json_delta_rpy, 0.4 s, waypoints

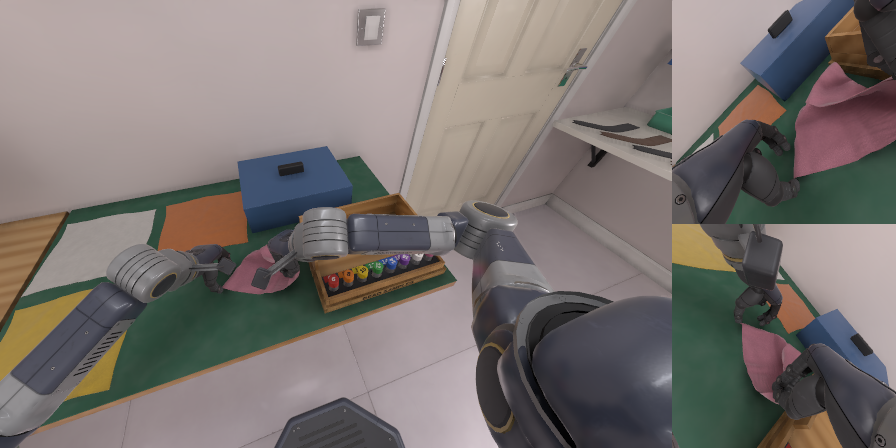R 434 -17 78, 1 0 -100, 89 46 1, 0, tips 17 38 123, 23 46 124, 6 42 123, -10 43 56, -22 42 51. L 495 143 33, 1 -1 -100, -97 23 -1, 43, tips 15 -18 124, 24 -76 125, 7 -76 125, -10 -40 66, -22 -39 60. Base. Camera 110 -24 553, 66 -21 -72, -31 -95 0

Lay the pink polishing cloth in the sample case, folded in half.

{"right": {"thumb": {"thumb_x": 0.9, "thumb_y": 21.9, "thumb_z": -9.2}, "index": {"index_x": -4.2, "index_y": -12.6, "index_z": -6.2}, "middle": {"middle_x": -1.3, "middle_y": -8.1, "middle_z": -5.2}, "ring": {"ring_x": -0.2, "ring_y": 0.2, "ring_z": -0.1}, "little": {"little_x": 0.4, "little_y": 0.0, "little_z": 0.0}}, "left": {"position": {"x": -11.8, "y": -11.4, "z": -5.4}, "rotation": {"roll": 0.1, "pitch": 0.2, "yaw": 0.2}, "grip": 0.46, "thumb": {"thumb_x": 0.1, "thumb_y": -0.3, "thumb_z": 0.0}, "index": {"index_x": 0.0, "index_y": -0.1, "index_z": 0.0}, "middle": {"middle_x": 0.0, "middle_y": -0.1, "middle_z": 0.0}, "little": {"little_x": 0.4, "little_y": 0.8, "little_z": -0.8}}}
